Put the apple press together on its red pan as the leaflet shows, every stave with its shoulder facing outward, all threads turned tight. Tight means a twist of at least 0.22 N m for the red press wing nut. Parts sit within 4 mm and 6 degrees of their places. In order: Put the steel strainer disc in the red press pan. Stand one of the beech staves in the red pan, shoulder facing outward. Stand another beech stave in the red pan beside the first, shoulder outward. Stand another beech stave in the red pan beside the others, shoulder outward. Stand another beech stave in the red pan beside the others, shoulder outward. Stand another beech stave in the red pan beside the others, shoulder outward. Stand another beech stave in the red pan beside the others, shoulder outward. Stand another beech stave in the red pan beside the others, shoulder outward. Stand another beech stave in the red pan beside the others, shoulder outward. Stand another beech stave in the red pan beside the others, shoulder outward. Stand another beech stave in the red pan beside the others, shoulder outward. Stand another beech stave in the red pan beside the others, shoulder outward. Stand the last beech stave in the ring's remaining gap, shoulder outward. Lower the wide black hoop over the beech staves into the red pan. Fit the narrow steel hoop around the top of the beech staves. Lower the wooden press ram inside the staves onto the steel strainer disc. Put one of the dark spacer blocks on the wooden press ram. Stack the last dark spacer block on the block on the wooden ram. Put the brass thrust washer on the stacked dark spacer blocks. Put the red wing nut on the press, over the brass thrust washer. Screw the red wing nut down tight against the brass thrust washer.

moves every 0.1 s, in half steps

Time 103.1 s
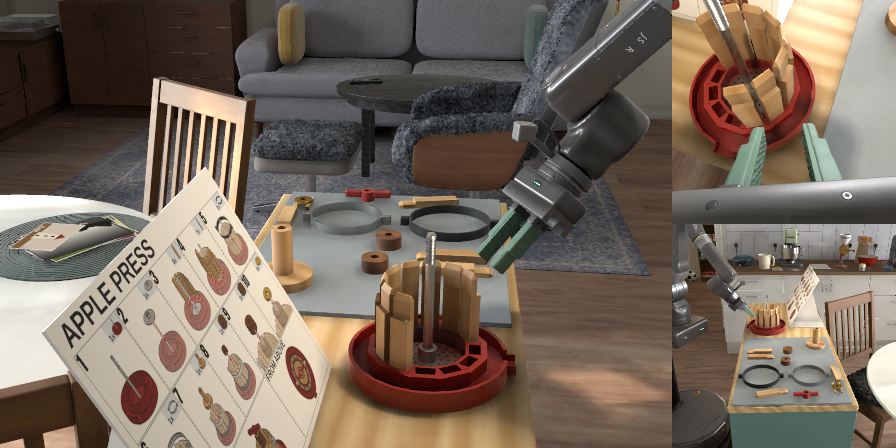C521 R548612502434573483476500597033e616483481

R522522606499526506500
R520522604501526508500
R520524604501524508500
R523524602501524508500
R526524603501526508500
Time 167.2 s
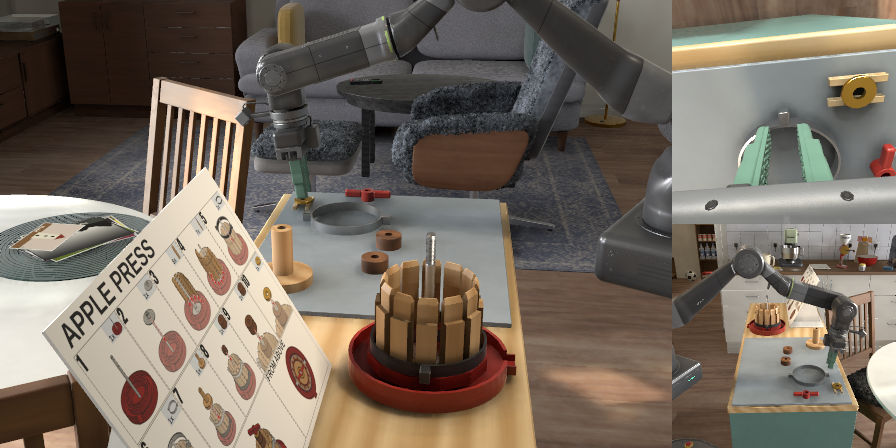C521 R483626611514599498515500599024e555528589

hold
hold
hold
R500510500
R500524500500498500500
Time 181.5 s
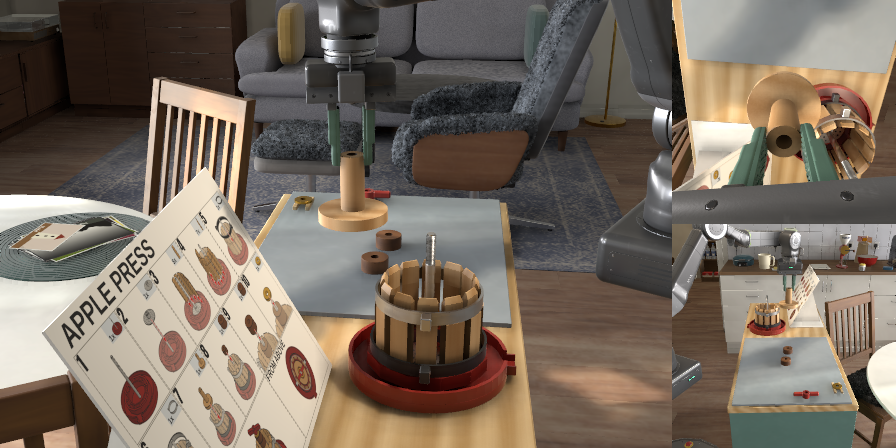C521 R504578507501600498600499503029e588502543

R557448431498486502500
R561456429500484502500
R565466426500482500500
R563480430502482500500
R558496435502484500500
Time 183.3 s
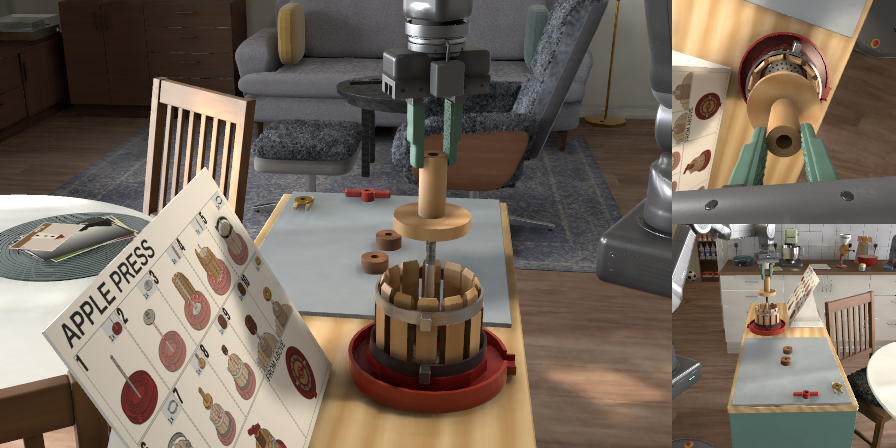C521 R526572481500600500597500524029e601499534

R500506502
R500512502
R500516502
R502520502
R502526502
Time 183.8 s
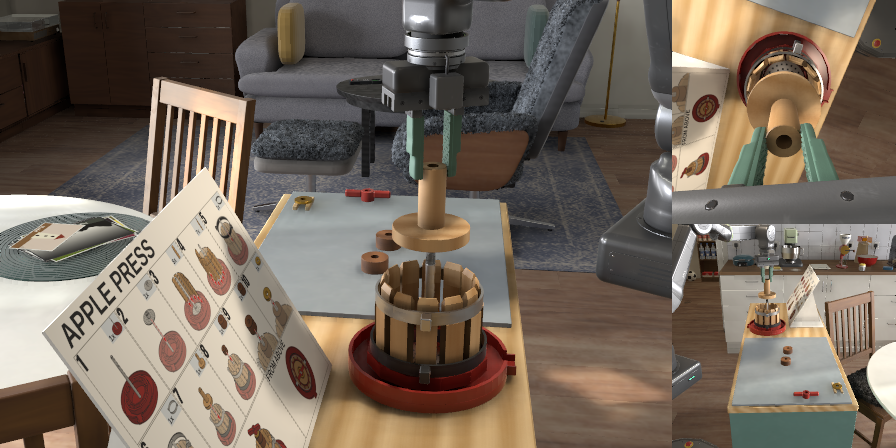C521 R526576481500600500597500524029e600500533

R500540502
R500554502
R500558502
R502558502
R502558502
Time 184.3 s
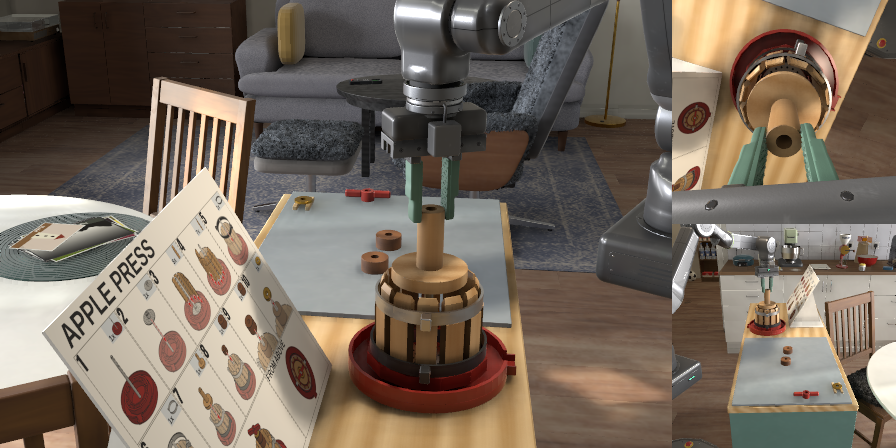C521 R526590481501600500597500524029e598502531

R502558502
R501560504
R500558502
R500556502
R502552502
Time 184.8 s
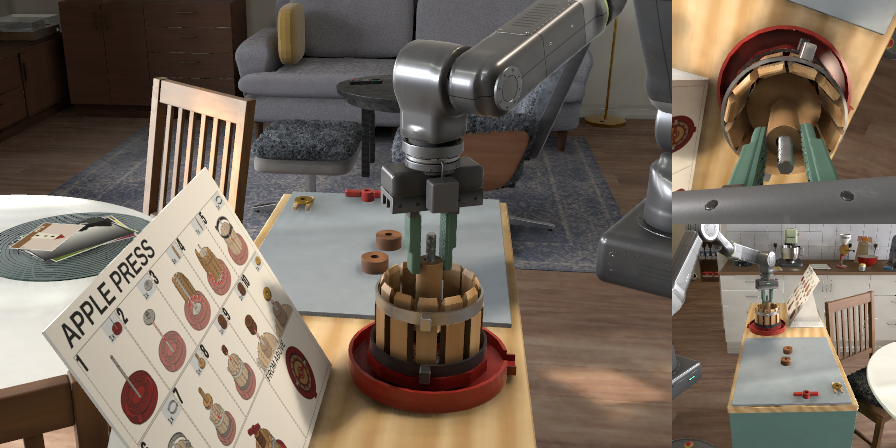C521 R526606481500600500597500524029e595507527

R502536502
R502518502
hold
R500500502
R500498502
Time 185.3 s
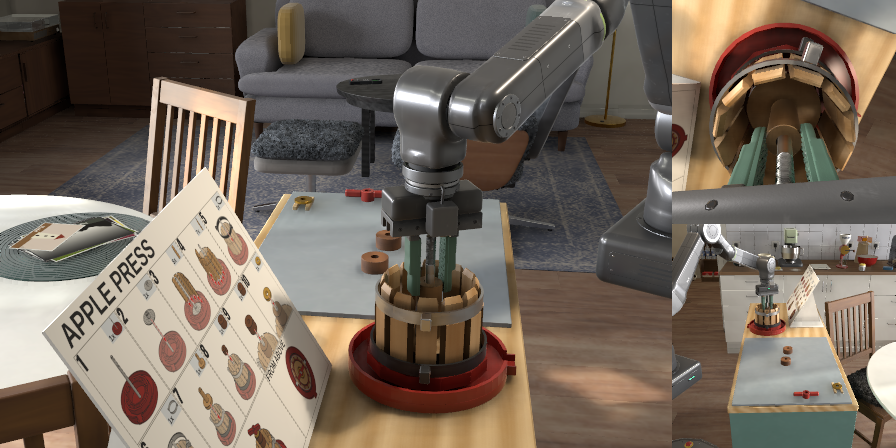C521 R526612481500600500597500524029e593508526

hold
R502498502500500500527
hold
R500498502
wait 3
R502496502
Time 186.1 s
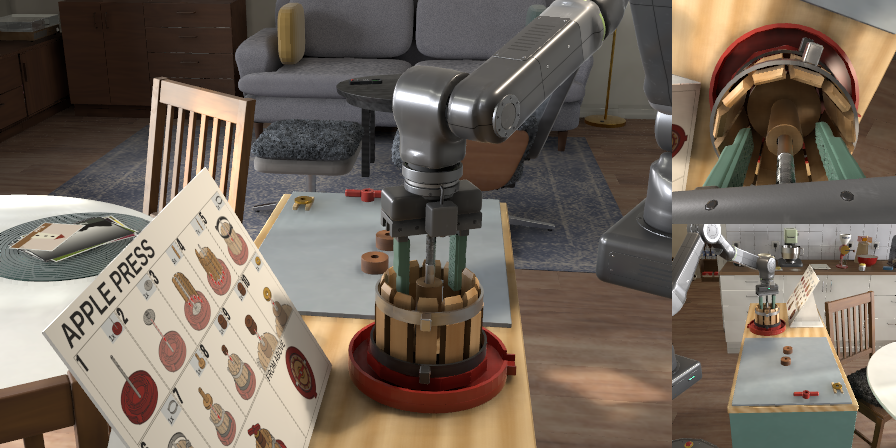C521 R526612481500600500597500524056e593508526

R502486502
R500472502
R499460506
R499454516
R494462546500502500500
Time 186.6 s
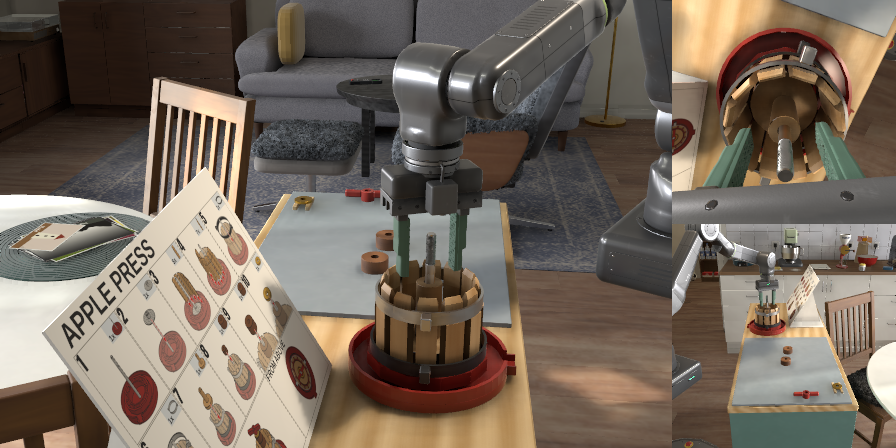C521 R526604482500600500597500524056e595505529

R487476577
R484492598500504498500
R487502606
R490510607502502498500
R493514605
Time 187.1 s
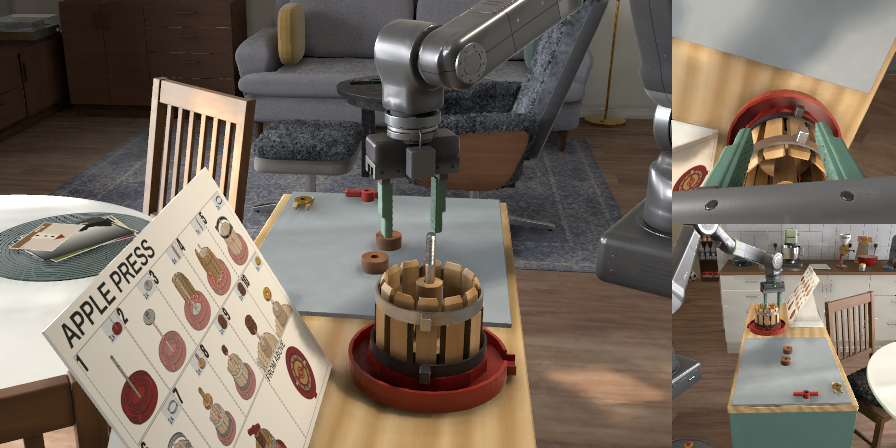C521 R522603507502600500598498521056e595499541

R495520604500502500500
R497524604
R499526604
R499526604500502498500
R497524604500502500500
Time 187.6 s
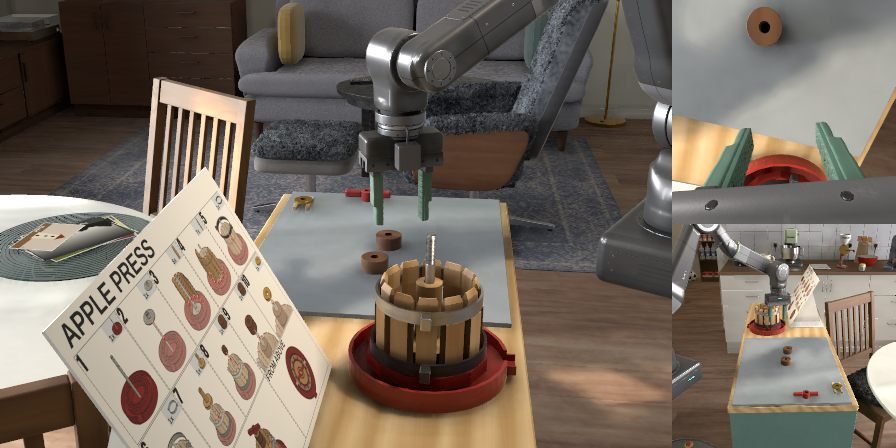C521 R521609535503600499598498520056e592496553

R497524604
R499524604500502502500
R499522604500504502500
R499522604502504502500
R499526602502504502500
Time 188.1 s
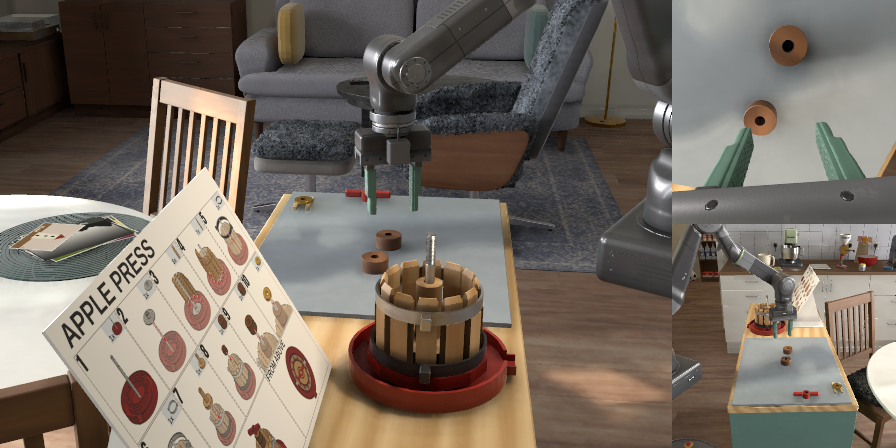C521 R520616563501600499598499518056e588495565

R499530591502504502500
R500532575502504502500
R501532544
R503528516
R502514502
